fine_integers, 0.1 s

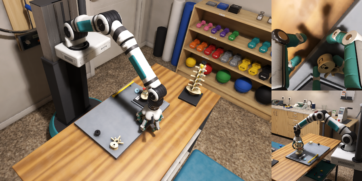R 699 -134 42, -5 2 -100, -91 41 5, 75, tips 0 -45 146, 42 -14 146, 28 36 146, -27 36 146, -42 -14 146. Base. Camera 943 -790 921, -35 65 -68, 84 54 8
69868,-13381,4191,16892,-26124,-663,7507,0,-4549,14590,4186,-1359,14563,2772,3614,14609,-2739,3641,14576,-4193,-1371,14566,0,0,0

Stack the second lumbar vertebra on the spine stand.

69869,-13381,4197,16890,-26119,-668,5002,0,-3522,14386,2809,-945,14213,1730,2444,14212,-1793,2414,14230,-2816,-909,14215,3,5,-2
